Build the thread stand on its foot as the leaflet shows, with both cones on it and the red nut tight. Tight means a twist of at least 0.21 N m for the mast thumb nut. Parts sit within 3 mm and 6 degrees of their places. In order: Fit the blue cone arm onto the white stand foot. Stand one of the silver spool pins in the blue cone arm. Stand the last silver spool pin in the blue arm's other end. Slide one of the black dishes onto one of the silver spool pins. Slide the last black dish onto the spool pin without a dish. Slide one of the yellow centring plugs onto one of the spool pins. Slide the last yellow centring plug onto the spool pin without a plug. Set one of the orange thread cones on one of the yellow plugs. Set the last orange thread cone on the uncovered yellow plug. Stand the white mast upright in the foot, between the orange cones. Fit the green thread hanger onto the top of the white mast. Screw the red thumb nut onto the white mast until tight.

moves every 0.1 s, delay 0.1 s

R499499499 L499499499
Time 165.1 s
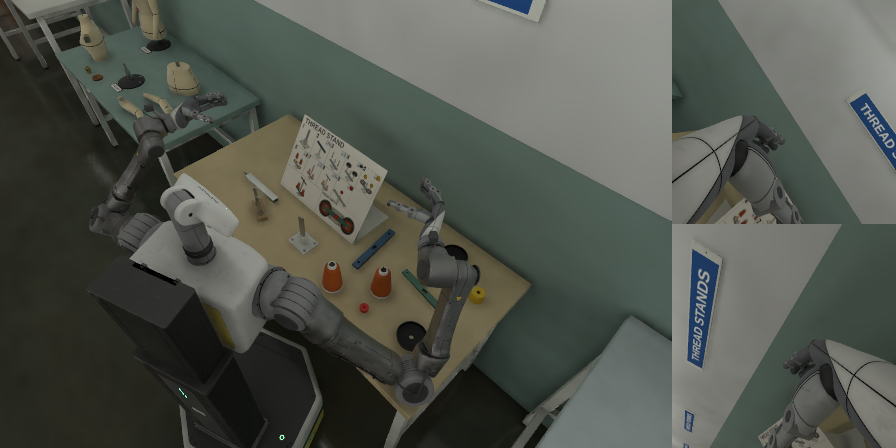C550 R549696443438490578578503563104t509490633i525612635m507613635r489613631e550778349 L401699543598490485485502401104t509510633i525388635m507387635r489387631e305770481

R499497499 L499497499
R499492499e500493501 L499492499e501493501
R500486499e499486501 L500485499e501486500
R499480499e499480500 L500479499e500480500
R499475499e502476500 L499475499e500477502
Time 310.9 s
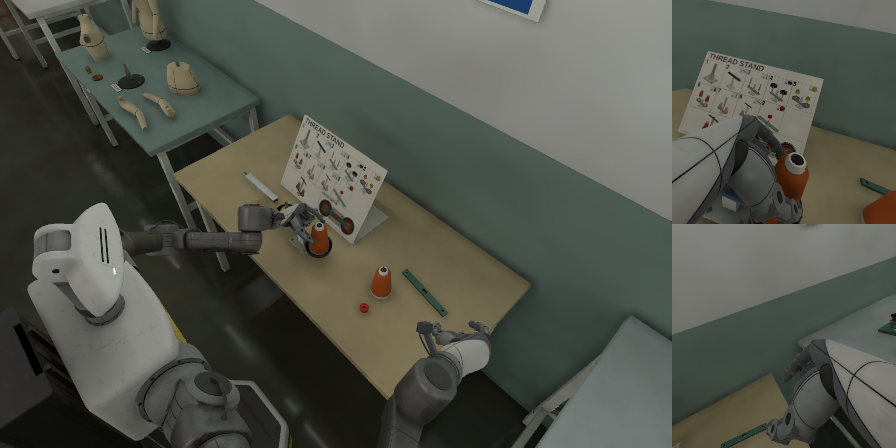C550 R563699349498564577600501502038t512513634i516588636m507547580r489543571e495647235 L485759463570569480471502404046t511493634i517408635m507453574r489456566e361760454

hold
Lm500500502
Lr500500501
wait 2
L495496501t499504500i500495500
L491492503t499508500i500492500
L486487504t498511500i500489500
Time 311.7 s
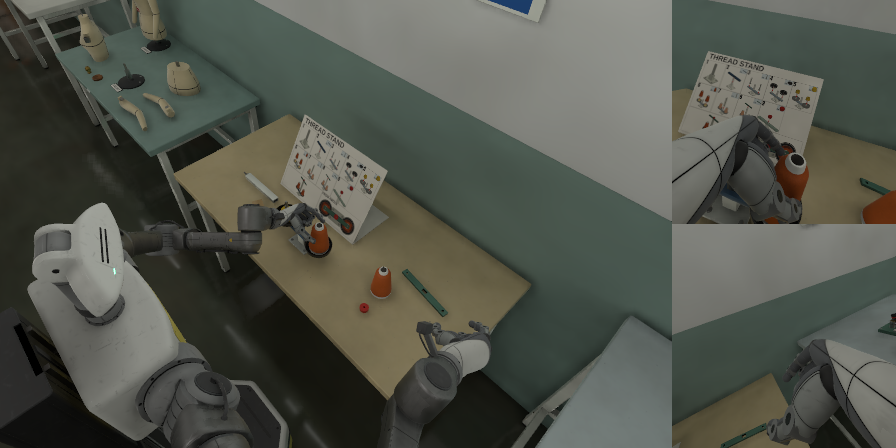C550 R563699349498564577600501502038t512513634i516588636m507547580r489543571e495647235 L484758463570569480471502404046t512491634i516407635m507453580r489457571e360760454

L482482505
L480479506e485487513
L482476505
L491468501500501500500
L502461495
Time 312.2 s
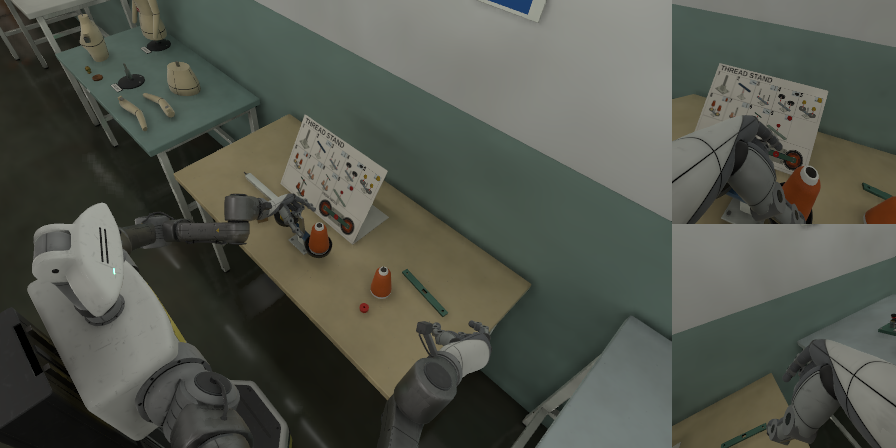C550 R562699349498564577600501502038t512513634i516588636m507547580r489543571e495647235 L476749465570569480471502404062t510502634i516396635m507453580r489457571e354755459

L515457490500502499500e532482517
L525460484e543481515
L535475478499503499500
L543491474499504499500
L549504471499504499500
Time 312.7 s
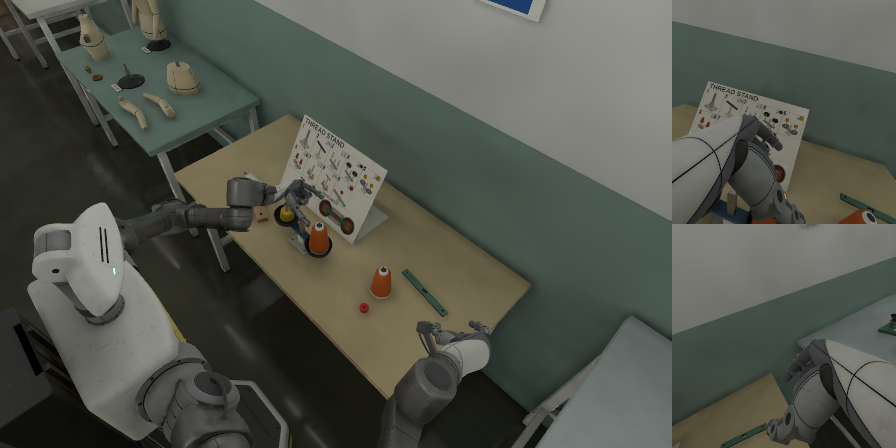C550 R563699349498564576600501502038t512513634i516588636m507547580r489543571e495647235 L486730459570568477467502405062t510503634i516395635m507453580r489457571e371747465

L551510469499504498500e546504483
L551513469499504498500e543503481
L549516471499503498500e539504479
L543525474499503498500e530508477
L536535478499503498500e519512476
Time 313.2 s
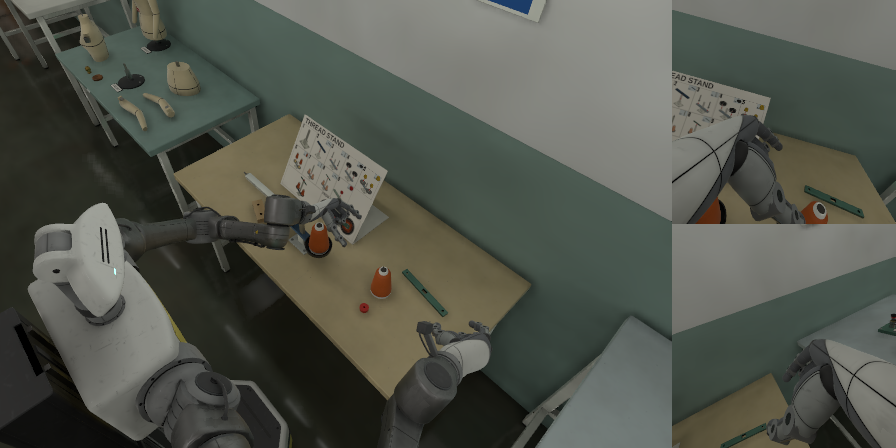C550 R563699349498564576600501502038t512513634i516588636m507547580r489543571e495647235 L511734444569566471461501408062t510502634i516396635m507453580r489457571e396748456

L527546484e508517476
L519551488499501499500e501519478
L512542492499501499500e499515483
L506528495
L502514498500500499500
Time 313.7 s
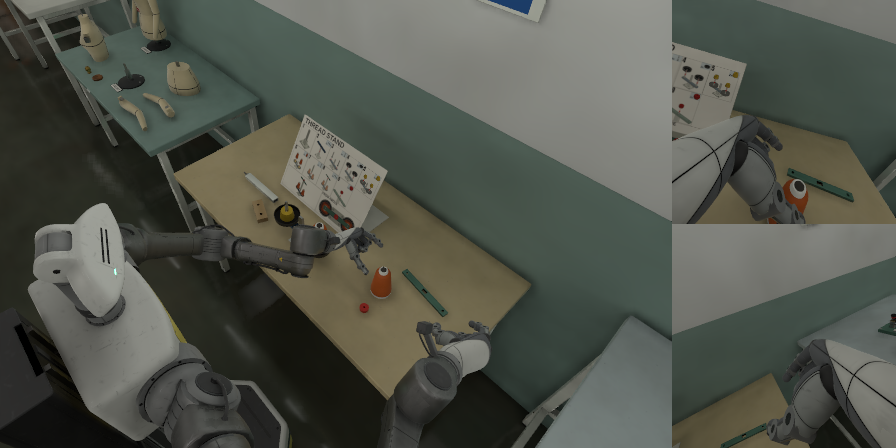C550 R563699349498564576600501502038t512513634i516588636m507547580r489543571e495647235 L528757433569565467457500410062t510502634i516396635m507453580r489457571e401756445

hold
hold
hold
hold
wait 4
L500503499t500498500i500503500
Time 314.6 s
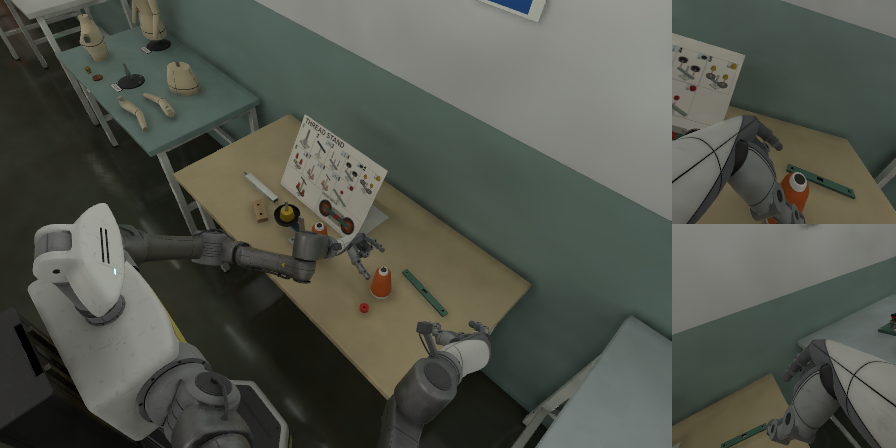C550 R563699349498564577600501502038t512513634i516588636m507547580r489543571e495647235 L529761433569564467457500410062t510502634i516396635m507453580r489457571e401757443

L503508498t500497500i500505500
L505513497
L507517496t500497500i500504500
L508519495t500497500i500504500
L507518496i500505500e505502492
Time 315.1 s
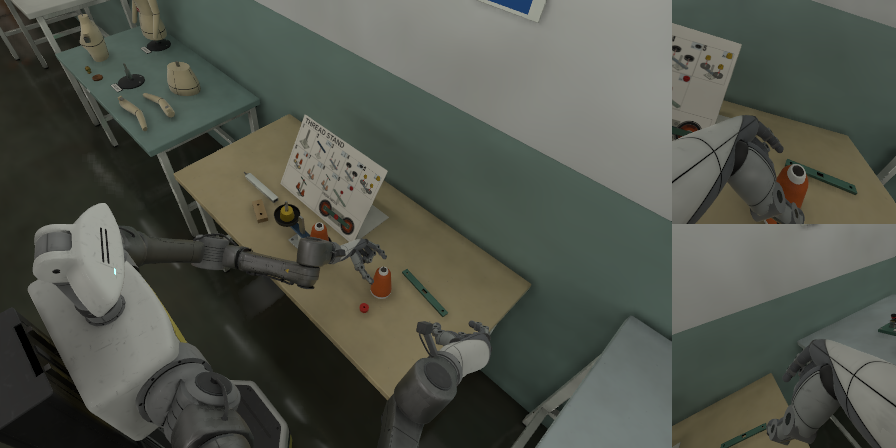C550 R563699349498564576600501502038t512513634i516588636m507547580r489543571e495647235 L532768431569564467457500410056t510499634i516402636m507453580r489457571e402759440

L505514497t500497500i500505500
L504510498i500505500
Lt500497500i500505500
L499501499t500497500i500505500
Li500505500
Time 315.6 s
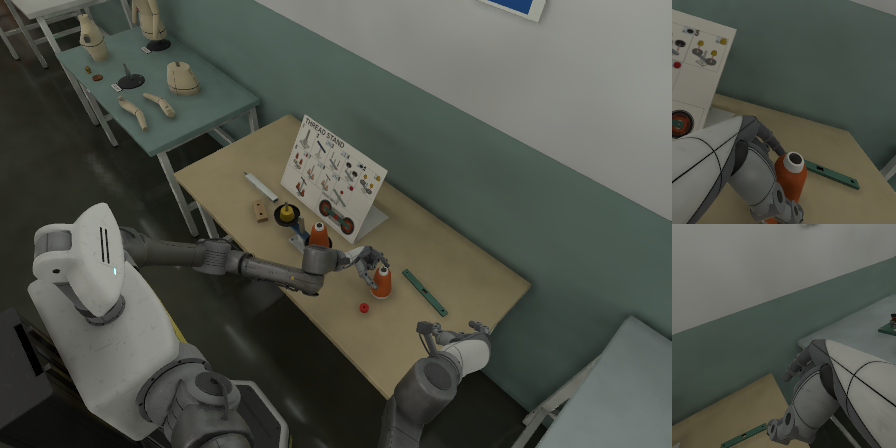C550 R563699349498564577600501502038t512513634i516588636m507547580r489543571e495646235 L535774430569564467457500410048t511495634i516410635m507453580r489457571e403760437

Lt500497500i500505500
Li500505500
Lt500498500i500505500
Lt500498500i500505500
Li500505500
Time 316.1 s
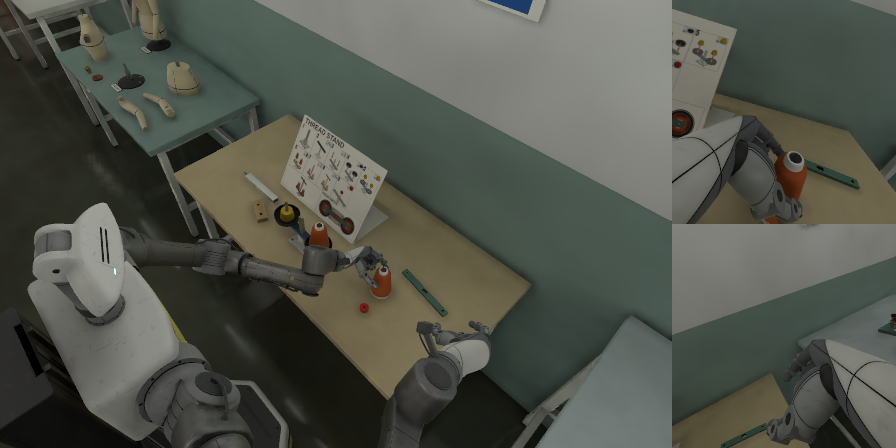C550 R563699349498564577600501502038t512513634i516588636m507547580r489543571e495646235 L535774430569564467457500410041t512492634i516417636m507453580r489457571e403760437

Lt500498500i500499500
L499499500t500498500i500498500
Lt500498500
Lt500497500
Lt501497500
Lt501497500
Lt501497500
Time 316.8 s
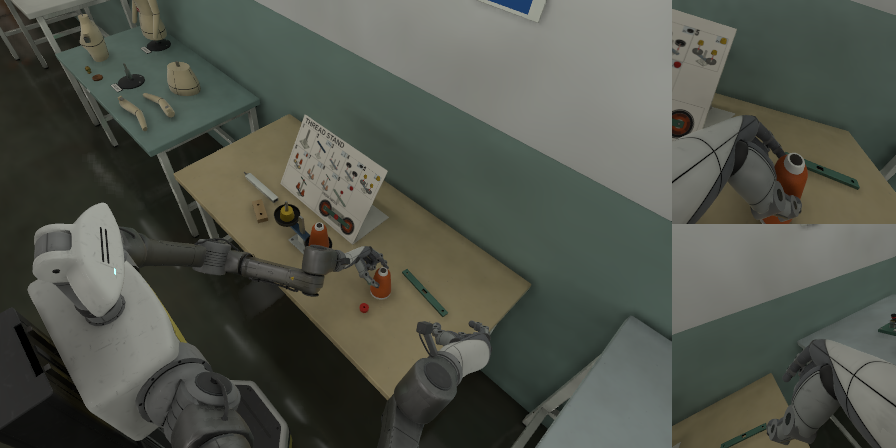C550 R563699349498564577600501502038t512513634i516588636m507547580r489543571e495646235 L535774430569564467457500410036t512487634i516417636m507453580r489457571e403760437

Lt501497500
Lt500501500
Lt500496499i501506499
Lt500488499i501514498m500500497r500500497
Lt501480497i502520496
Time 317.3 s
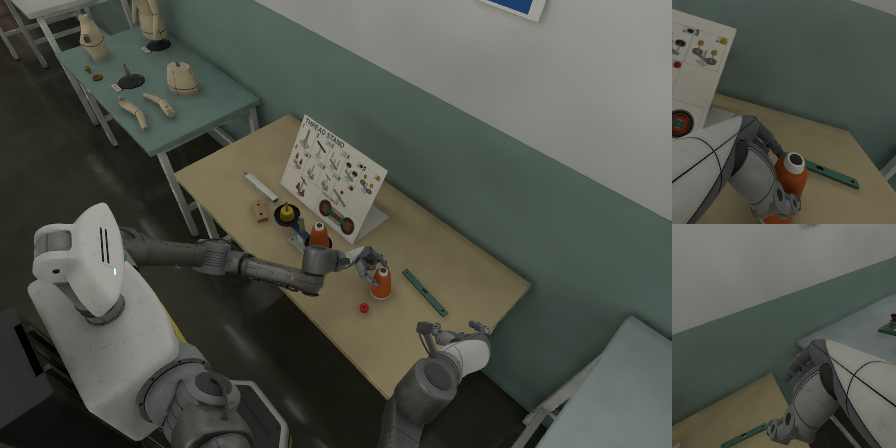C550 R563699349498564577600501502038t512513634i516588636m507547580r489543571e495646235 L535774430569564467457500410034t513486634i516418635m507453580r489457571e403760437

Lt501480497i502519496m500500496r500500497
Lt501477496i502521495m500500497r500500497
Lt501478496m500500497r500500497
Lt501478496m500500497r500500497
Lt502478496i503521495m500500497r500499497
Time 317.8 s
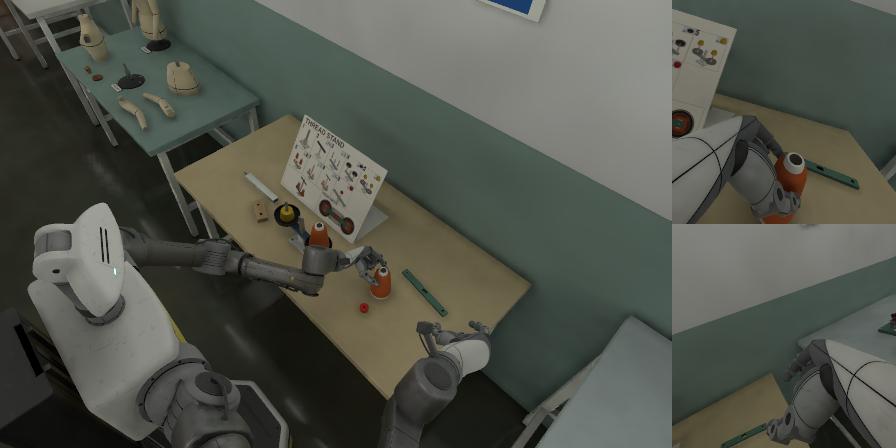C550 R562699349498564577600501502038t512513634i516588636m507547580r489543571e495646235 L535774430569564467457500410030t513483634i516421635m507453574r489457566e403760437

L499498500t501478496m500500497r500499497
L499495500t501478496m500500497r500499497
L499488499t501478496m500500497
L498480497500501500500t501478496m500499497r500499498
L498472492500503500500t501478496e507491509
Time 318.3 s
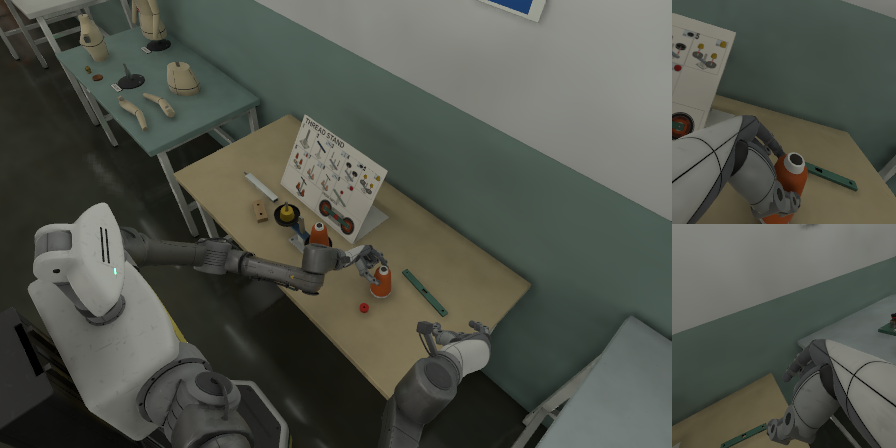C550 R563699349498564577600501502038t512513634i516588636m507547580r489543571e495646235 L535771430569564467457500410030t513483634i517421635m507453569r489456562e404760437

L499465483500506500500t501478496m500499499r500498499e509487511
L499461474500509500500t501478496e512485510
L500457468500511500500t501478496e515482510
L499456464500513500500t501478496e517480510
L499455462500513500500t501478496e519478508
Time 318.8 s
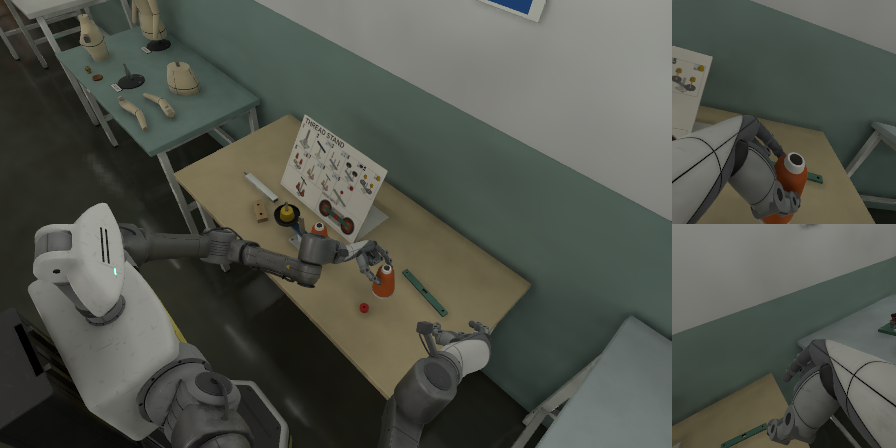C550 R563699349498564577600501502038t512513634i516588636m507547580r489543571e495647235 L535751417564564457444500417031t513483634i517421635m507452568r489453560e409753442

L499455462500513500500t501478496e521477507
L499455462499514500500t501478496e523475505
L500455462499514500500t501478496e523464513
L499457464500513500500t501478496e523459515
L499462469500511500500t501478496e520466508
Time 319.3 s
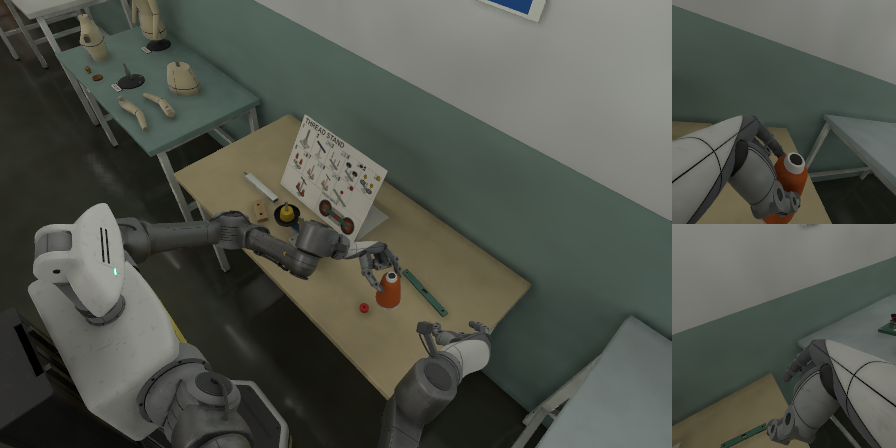C550 R563699349498564577600501502038t512513634i516588636m507547580r489543571e495646235 L535728395551564443426500433031t513483634i517421635m507452568r489453560e420739447

L499471477500508500500t501478496e515478501
L499482486500505499500t501478496e509488499
L498491494t501478496
L498497499499501500500t501478496
Lt501478496
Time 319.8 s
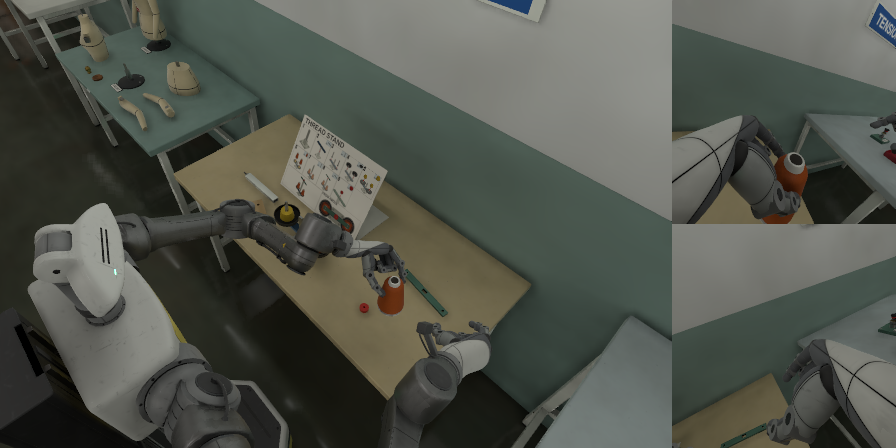C550 R563699349498564577600501502038t512513634i516588636m507547580r489543571e495646235 L535718386545564438419500441031t513483634i517421635m507452568r489453560e427728448

Lt501478496
Lt501478496 B500501501
Lt501478496 B502508506
Lt501478496 B504518513
L497498504t501478496 B506530521
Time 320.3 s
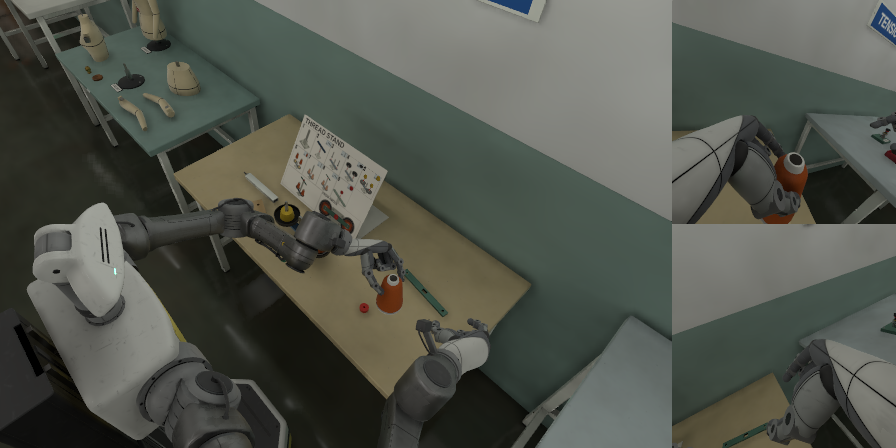C550 R562699352497564577600501503038t512513634i516588636m507547580r489543571e495646237 L533718389545564438420500441031t513483634i517421635m507452568r489453560e425728450

Lt501478496 B508540530
Lt501478496 B509549536
Lt501478496 B510556541
Lt501478496 B511561544
Lt501478496 B512564547
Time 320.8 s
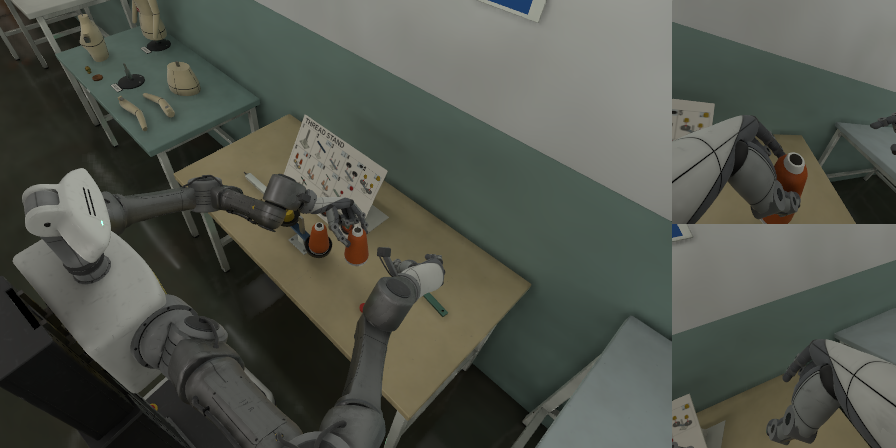C550 R546699391489564576599501514038t512513634i516588636m507547580r489543571e493647269 L514718425552564443427500432031t513483634i517421635m507452568r489453560e399728473

Lt501478496 B512565548
Lt501478496 B511563547
Lt501478496 B510559544
Lt501478496 B510554539
Lt501478496 B509546534
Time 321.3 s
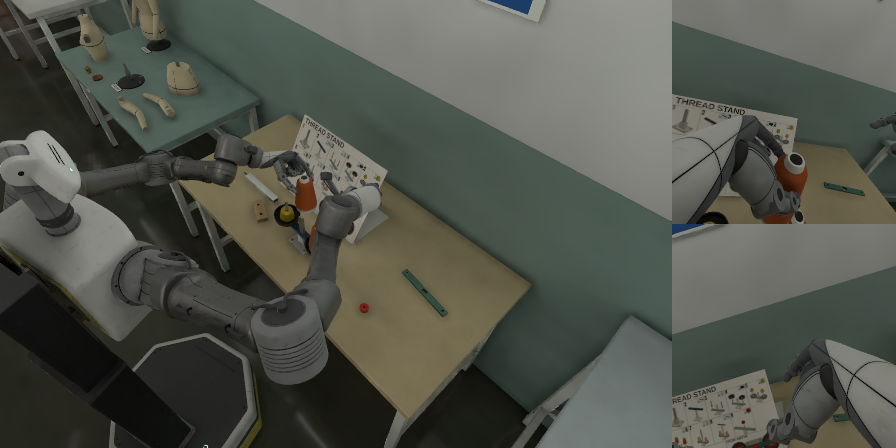C550 R510699451475565572595501532038t512513634i516588636m507547580r489543571e482646317 L472718478562564454441500419031t513483634i517421635m507452568r489453560e355728501

Lt501478496 B507536527
Lt501478496 B505526519
Lt501478496 B503514511
Lt501478496
Lt501478496
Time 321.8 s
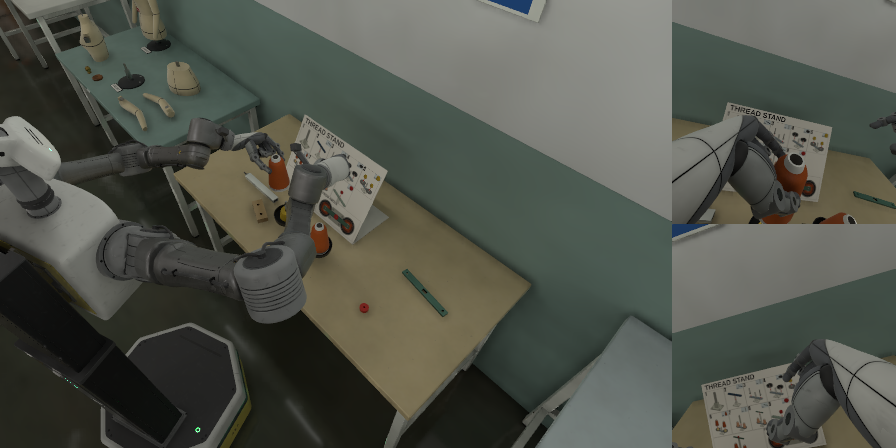C550 R492698473470565570592500539038t512513634i516588636m507547580r489543571e474646341 L452717497565564459447500415031t513483634i517421635m507452568r489453560e330728513

Lt501478496
Lt501478496
Lt501478496
Lt501478496
Lt501478496
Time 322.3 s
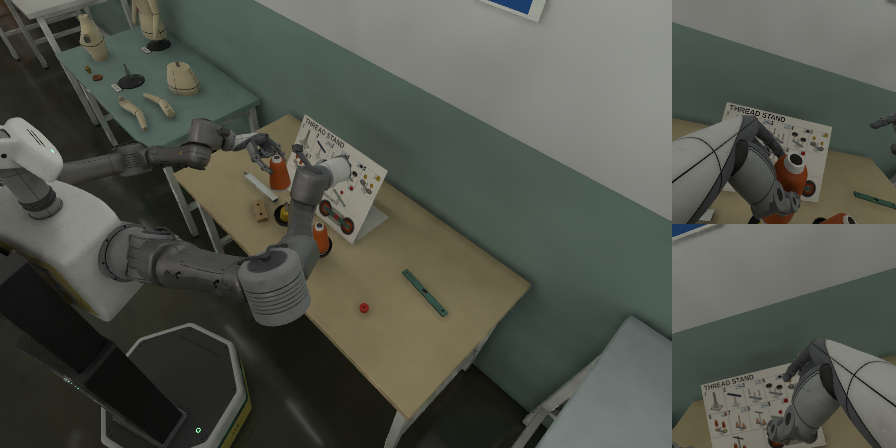C550 R493699472469564570592501539038t512513634i516588636m507547580r489543571e474646341 L453718496565564459447500415031t513483634i517421635m507452568r489453560e330728513

Lt501478496
Lt501478496
Lt501478496
L499500498t501478496
L502504495t502478496e502498500
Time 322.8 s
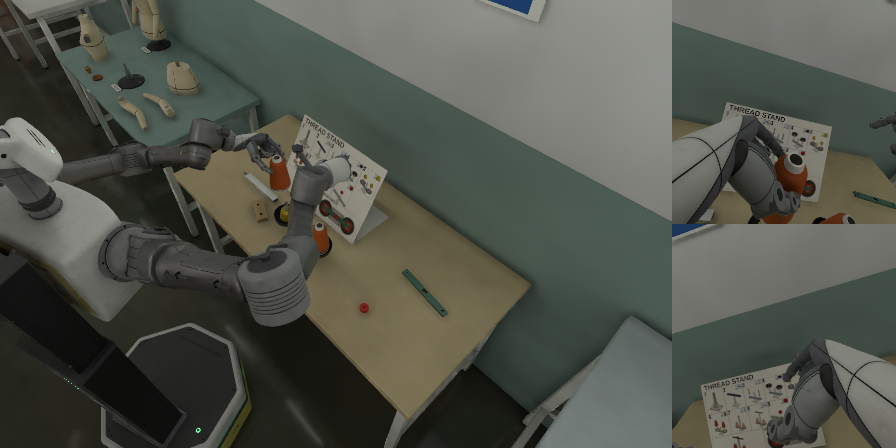C550 R493699472469564570592501539038t512513634i516588636m507547580r489543571e474646341 L453718496565564459447500415031t513483634i517421635m507452568r489453560e330728513

L504513493500501500500t502478496e499497502
L504526494t502478496e497503500
L503531495t502478496
L500527497t502478496
L498517499t502478496
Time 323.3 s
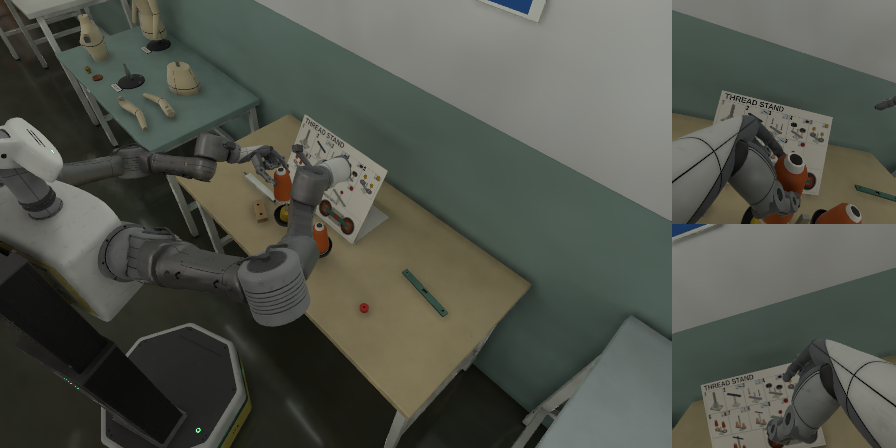C550 R493699472469564570592501539038t512513634i516588636m507547580r489543571e474647341 L456729493564564458446500416031t513483634i517421635m507452568r489453560e329730512

L498507500t502478496
Lt502478496
Lt502478496
Lt502478496
Lt502478496
Lt502478496
Lt502478496
Lt502478496
L500499499502501501500t502478496
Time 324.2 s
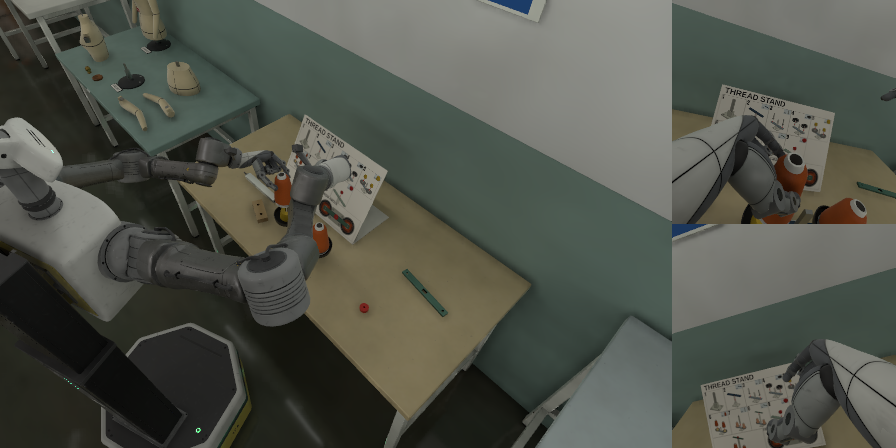C550 R493699472469564570592501539038t512513634i516588636m507547580r489543571e474646341 L456733493565564459446500416031t513483634i517421635m507452568r489453560e328734511

L502500499503501502500t502478496
L502502499503500503500t502478496
L502505499503499503500t502478496
L501507499t502478496
L499510500501500500500t502478496
